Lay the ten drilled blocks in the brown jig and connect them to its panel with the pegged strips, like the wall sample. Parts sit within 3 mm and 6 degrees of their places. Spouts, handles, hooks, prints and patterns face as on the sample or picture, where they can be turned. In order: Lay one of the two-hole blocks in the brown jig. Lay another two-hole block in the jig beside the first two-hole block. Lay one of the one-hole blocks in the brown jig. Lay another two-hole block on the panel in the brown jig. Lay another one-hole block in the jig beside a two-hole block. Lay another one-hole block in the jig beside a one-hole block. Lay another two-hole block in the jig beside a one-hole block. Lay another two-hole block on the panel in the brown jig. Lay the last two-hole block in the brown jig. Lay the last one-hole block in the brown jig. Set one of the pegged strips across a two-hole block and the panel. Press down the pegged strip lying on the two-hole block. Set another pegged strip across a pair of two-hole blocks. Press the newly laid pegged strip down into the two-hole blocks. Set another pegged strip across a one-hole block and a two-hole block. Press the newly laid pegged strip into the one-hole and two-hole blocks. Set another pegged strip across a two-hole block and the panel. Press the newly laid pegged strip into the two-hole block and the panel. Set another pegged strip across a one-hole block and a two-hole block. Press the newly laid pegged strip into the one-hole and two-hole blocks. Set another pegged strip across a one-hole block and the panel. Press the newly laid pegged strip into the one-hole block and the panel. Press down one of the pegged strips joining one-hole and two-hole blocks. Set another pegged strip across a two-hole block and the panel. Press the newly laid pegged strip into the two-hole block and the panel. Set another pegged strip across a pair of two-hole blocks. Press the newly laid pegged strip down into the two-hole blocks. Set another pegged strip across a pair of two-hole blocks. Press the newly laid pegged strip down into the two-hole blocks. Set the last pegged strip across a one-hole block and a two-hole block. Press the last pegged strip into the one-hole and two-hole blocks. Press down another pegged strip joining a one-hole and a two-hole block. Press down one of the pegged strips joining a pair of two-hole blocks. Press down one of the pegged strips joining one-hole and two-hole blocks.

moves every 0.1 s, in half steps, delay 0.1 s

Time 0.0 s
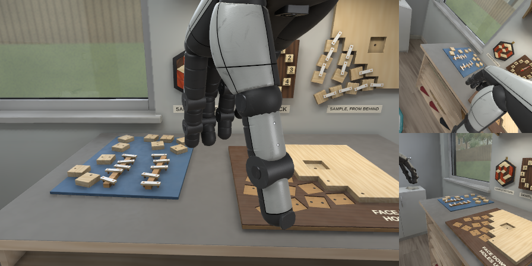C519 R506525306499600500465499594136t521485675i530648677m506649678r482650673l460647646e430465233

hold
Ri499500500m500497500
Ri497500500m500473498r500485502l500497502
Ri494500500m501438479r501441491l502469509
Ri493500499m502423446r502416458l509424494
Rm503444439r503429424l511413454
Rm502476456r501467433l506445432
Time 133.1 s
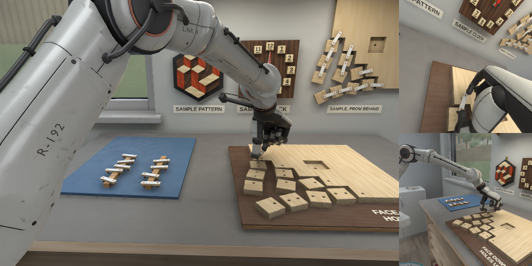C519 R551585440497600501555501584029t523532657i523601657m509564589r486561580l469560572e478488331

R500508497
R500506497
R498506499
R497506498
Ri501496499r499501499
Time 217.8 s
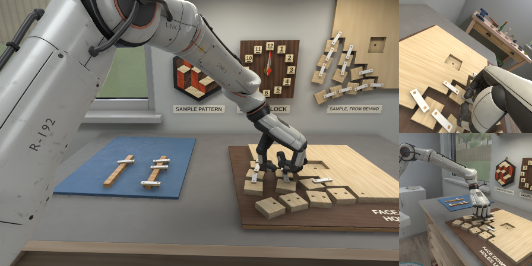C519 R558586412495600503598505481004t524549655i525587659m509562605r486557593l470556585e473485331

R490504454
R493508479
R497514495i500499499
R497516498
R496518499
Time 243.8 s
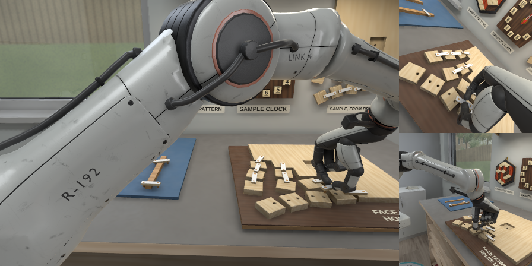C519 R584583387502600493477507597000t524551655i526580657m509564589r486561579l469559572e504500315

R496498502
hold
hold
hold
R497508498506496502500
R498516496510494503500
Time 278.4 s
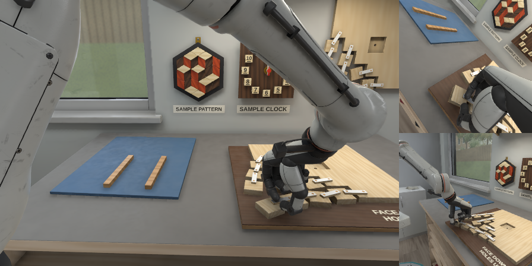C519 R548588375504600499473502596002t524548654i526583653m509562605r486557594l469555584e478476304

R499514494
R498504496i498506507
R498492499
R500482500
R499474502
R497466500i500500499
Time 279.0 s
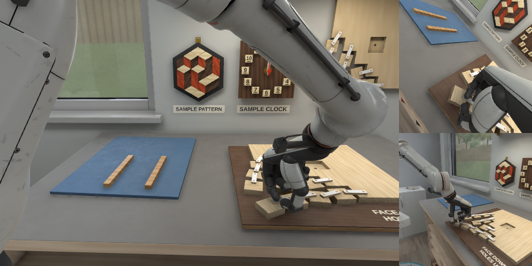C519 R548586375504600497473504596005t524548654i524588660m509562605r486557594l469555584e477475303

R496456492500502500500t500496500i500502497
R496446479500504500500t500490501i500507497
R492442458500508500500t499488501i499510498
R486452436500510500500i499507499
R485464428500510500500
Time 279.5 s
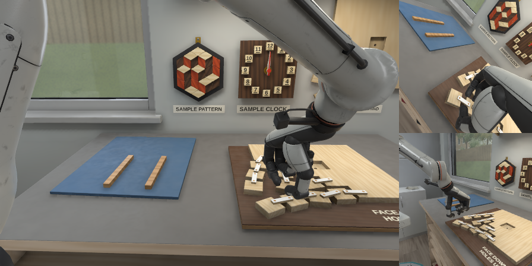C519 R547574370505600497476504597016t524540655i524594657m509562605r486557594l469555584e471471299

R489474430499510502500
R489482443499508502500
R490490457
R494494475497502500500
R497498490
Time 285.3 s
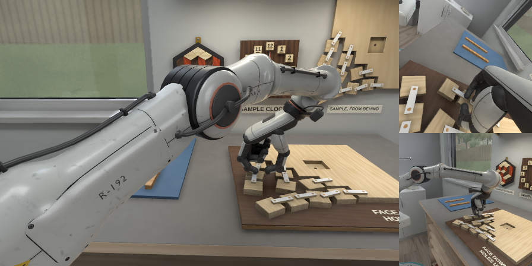C519 R545585413503600499404504528005t524548655i524588660m509562606r486557594l470555584e500517339

R537476473500522500500t500499500i501497496
R554490463500532500500t500501500i501496497
R560492458500536500500
R560496458500538500500
R562496460501538498500
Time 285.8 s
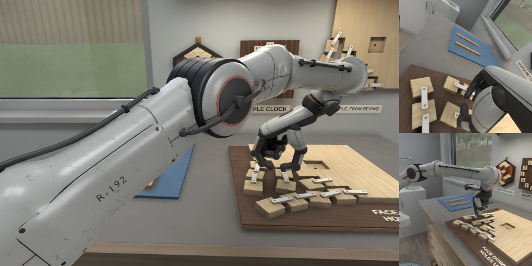C519 R557581405502600497414504552004t524548655i525586657m509562606r486557594l470555584e505514331

R562498460501538498500
R561498461501538498500
R562498460501538498500
R560498458501536498500
R560500458501536498500
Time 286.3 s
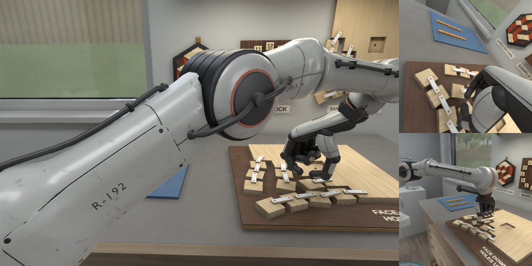C519 R574580394501600496438504578003t524549655i525586657m509562606r486557594l470555584e509512322

R562502460500538497500
R558506462500536497500
R546512470501530498500
R530518481501520498500
R512512491500510497500
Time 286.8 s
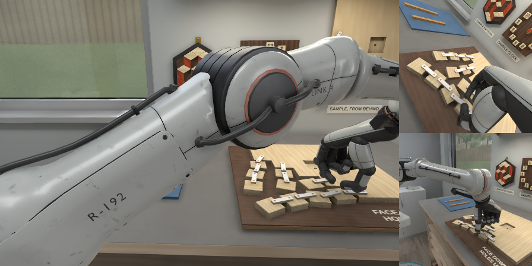C519 R588582386499600496463503593003t524549655i525586657m509562606r486557594l470555584e512512316

R501504498
hold
R498500499
hold
hold
hold
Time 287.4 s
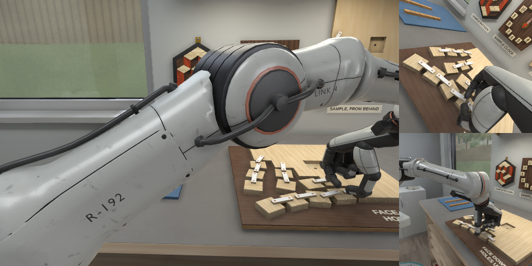C519 R590584385500600496467504594003t524549655i525586657m509562606r486557594l470555584e512511316

R497500500
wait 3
R497506500
R497512500
R497516500
R498514499
R498512499
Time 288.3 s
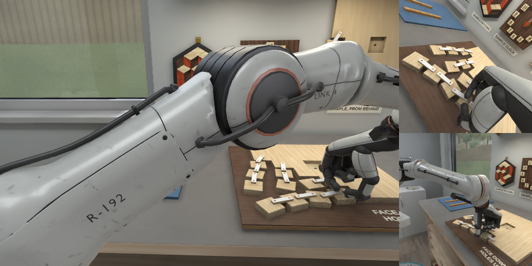C519 R590587385499600496467504594003t524549655i525585656m509562606r486557594l470555584e512511316

R500512497
R500518497i500500501
R499524494
R499524494
hold
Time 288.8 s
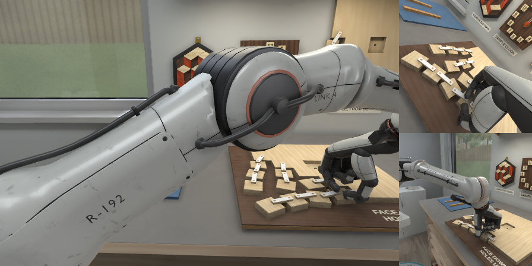C519 R590588385499600497467503594002t524549655i526583654m509562606r486557594l470555584e512512316

Ri499502504
Ri499503505
R499520492i498503505
R501510493i498504506
R499500494
R500488497
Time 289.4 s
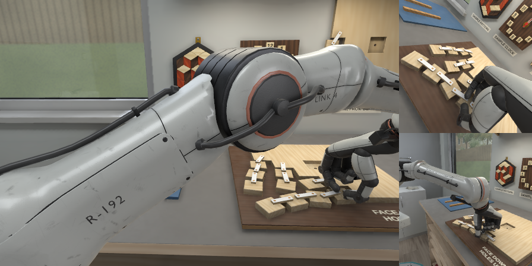C519 R590588385499600497467503594002t524549655i525584656m509562606r486557594l470555584e512512316

R500478497i499503504
R497464498i499502502
R495452493498504499500t500498500i500500498
R492446471498516499500t500493500i500505496
R490446444500528500500t499487502i499510497
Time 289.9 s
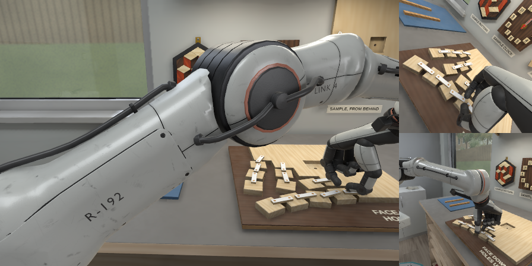C519 R590581384500600495468504595004t524549655i524587660m509562606r486557594l470555584e511509315

R486454420501536498500t499489501
R484470414500538500500
R480480408500538500500t500498499
R483486408500538500500
R481486407500538500500
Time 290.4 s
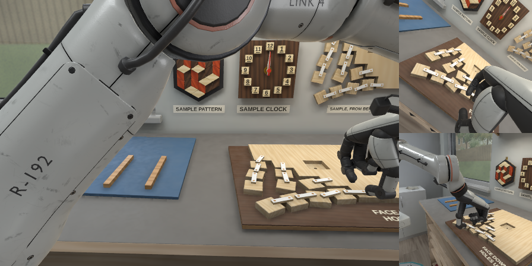C519 R586571362498600496504504600022t523536655i524597657m509562606r486557594l470555584e493483299

R482488410499536502500
R482488410497536500500
R483488415497534500500
R484488429498528499500
R490492451498520499500
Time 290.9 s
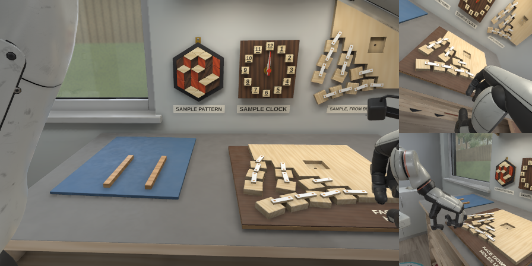C519 R582568340497600497534503594022t524536655i524597657m509562606r486557594l470555584e480475291

R494496475497510500500
hold
hold
hold
hold
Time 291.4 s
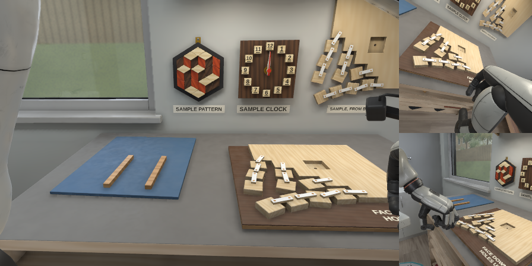C519 R581567333497600497543504590022t524536655i524597657m509562606r486557594l470555584e476472289

R497498500500500500500
R494500508500504500500t501507500i501494500
R484502523500512500500t501512500i502489500
R473506545500520500500t500503499i500498499m500500499r500500499
R464508563500530500500t500503498i500498498m500500497r500501497l500501498
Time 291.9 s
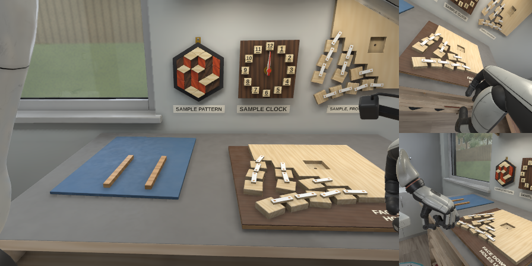C519 R579568336496600497549504587010t524544655i525589657m509562606r486557594l470555584e472471290

R456510572500536497500t500498500i500496500m499500500r499500500l501500500
R454508575500536497500t500505501i500496501r500500501
R455508574501536498500t500502501i500496501
R460508570501534498500t500504500i500497500l500500501
R462508564501530498500t500499499i500498499
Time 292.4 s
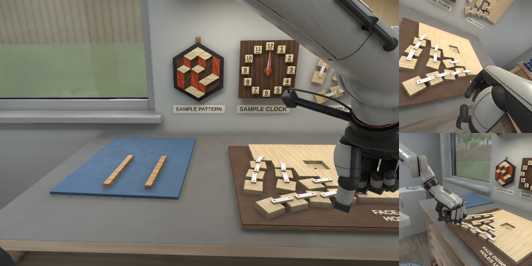C519 R568571355495600499575505567007t524546655i525587657m509561605r486557594l470555584e461468293

R466506560501528498500t501502499i501496498m500501498r500500498l500500498
R466508557500528500500t500502500i500498499m500501501r499500500l501500500
R466508557500528500500t500501500i500498499m500501500r500500499l500500499
R466508557501528498500t500499501i500500501m500500502r500500501l500500501
R466508560501528498500t500499500i500499500m500500501
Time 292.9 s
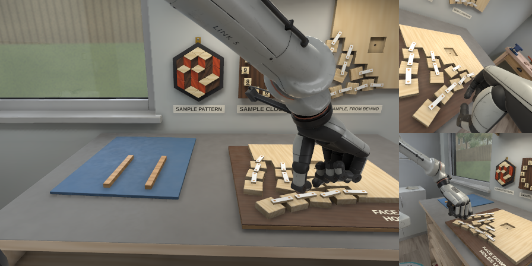C519 R559574371495600500589505544004t524548654i525585656m509562604r486557593l470555584e458468297

R464508563500532500500t500503499i500497499m500500499r500500499l501500499
R459510569500536500500t500502500i500499500m500500501r500500501l501500500
R455512577500538500500m500500501
R455512577500538500500i500501501r500500501
R456512575502538501500
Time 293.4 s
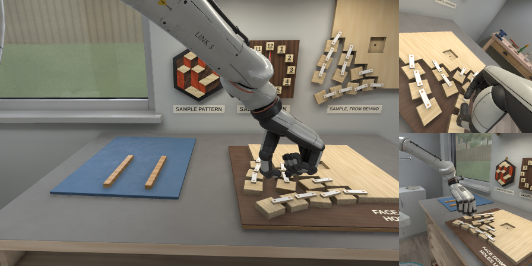C519 R549577390495600501599504514002t525549654i526584657m509561605r486557594l470555584e460470308

R456512575502538501500
R458516574499536502500
R457520571499534502500
R464524558502530501500
R476526537502522501500
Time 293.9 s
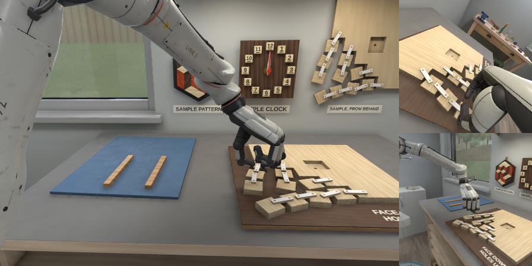C519 R539580408495600503598505482003t525549655i526585657m509561605r486557594l470555584e462477323

R488520516500512500500
hold
hold
hold
hold
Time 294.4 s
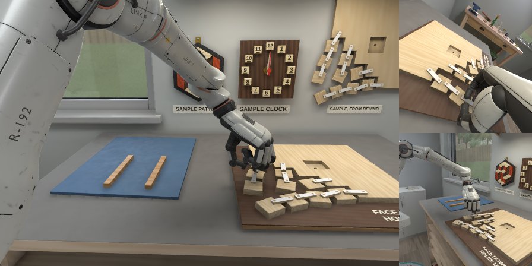C519 R535585413496600503596505471003t525549655i526585657m509561605r486557594l470555584e463481329

R500504497500500503500
R501512496
R501514496
R498512496
R497510498
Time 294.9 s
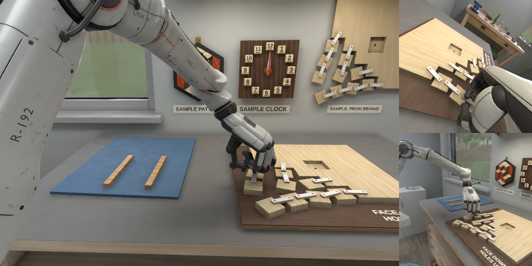C519 R536587413495600503596506471003t525549655i526585657m509561605r486557594l470555584e464481330

R496512499
R496516499
R496522499i499501501
R494528498i499502502
R492532497
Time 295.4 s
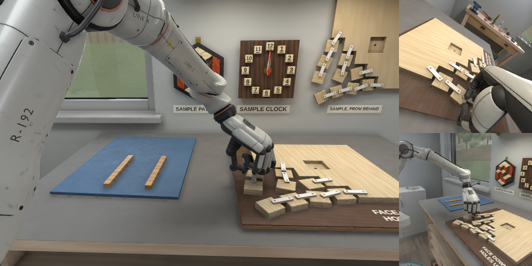C519 R536589413496600504596505471001t525549655i526582654m509561605r486557594l470555584e464481331

R492532497
Ri498505506
Ri498506507
Ri498506508
R492526497i498507508
R492512497
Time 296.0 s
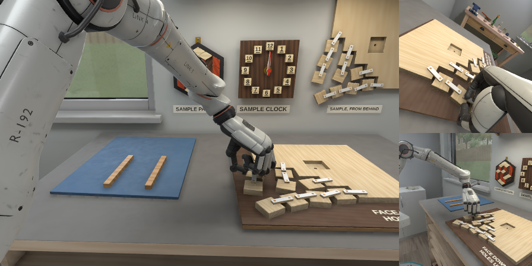C519 R536589413497600505596504471001t525549655i526582653m509561605r486557594l470555584e463481330

R495498496i498508508
R498486496i498508507m499500500
R499478494
R499468494
R497460495502498501500t500499500i501498497
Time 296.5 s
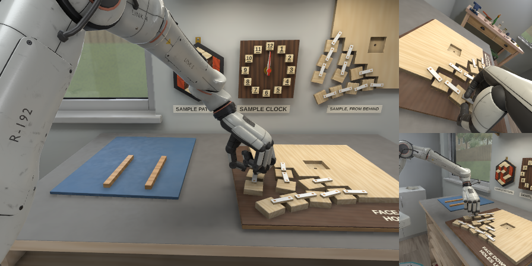C519 R535586413495600503596505471005t525549655i524590661m508561606r486557594l470555584e463481329

R485448480500488500500t500493500i501501495
R470444464500476500500t499488500i500507495
R455448444500470500500t499488500
R446464432499468502500i498506499m501500500
R441474429499466502500t500497500i499502500
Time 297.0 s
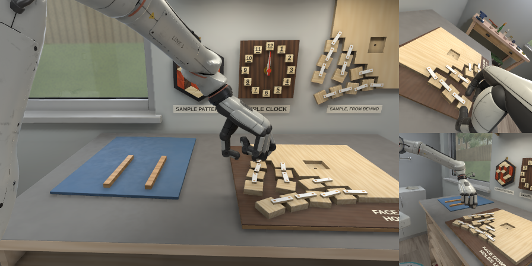C519 R530573406495600503599506486018t524539654i525595656m508561605r486557594l470555584e457473316

R442480432500468500500
R445486434499470502500
R450488441499474502500
R463490453499480502500
R473492469499486502500
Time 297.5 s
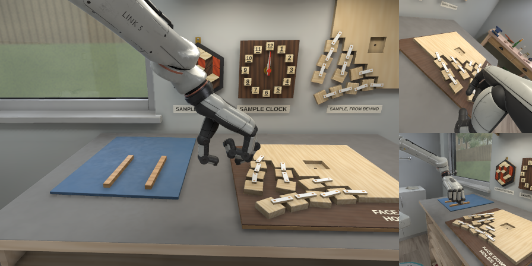C519 R514568387495600501598505517022t524535654i524597656m509561605r486557594l470555584e442465288

R488496486
R497498495
R500500500499500502500
hold
hold
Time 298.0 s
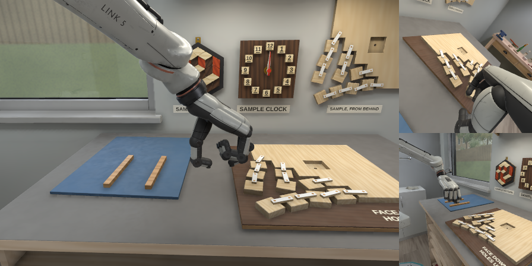C519 R512567384494600501597506522022t524535654i524597656m509561605r486557594l470555584e441465285

hold
hold
hold
hold
hold
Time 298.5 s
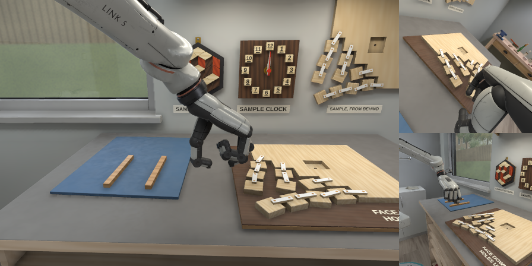C519 R512568384494600500597506522022t524535654i524597656m509561605r486557594l470555584e441465285

hold
hold
hold
hold
hold
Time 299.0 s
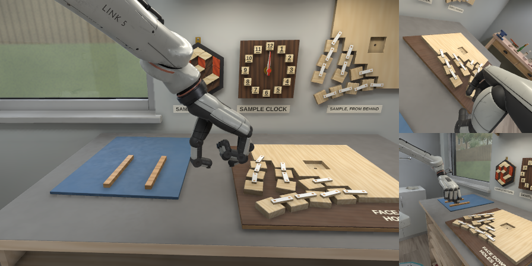C519 R512568384494600500597506522022t524535654i524597656m509561605r486557594l470555584e441465285

done
